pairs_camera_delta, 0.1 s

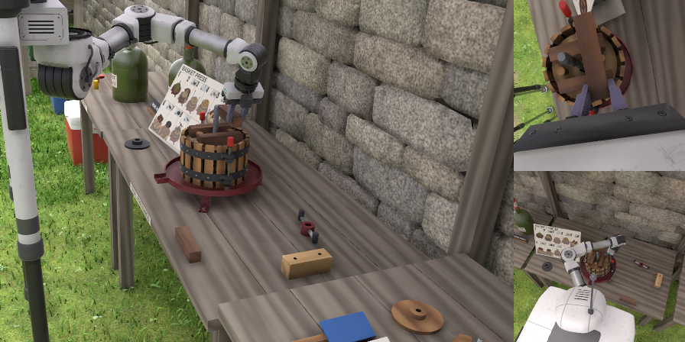R -64 -161 1709, -24 67 70, 91 -8 40, 31. Base. Camera 794, 7 -92 -40

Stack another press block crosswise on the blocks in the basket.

position x=-7 y=+2 z=+7 rotation rx=+0.1 ry=-0.7 rz=-0.1 grip=-31 | base forward=+0 left=+0 turn_left=+0.0
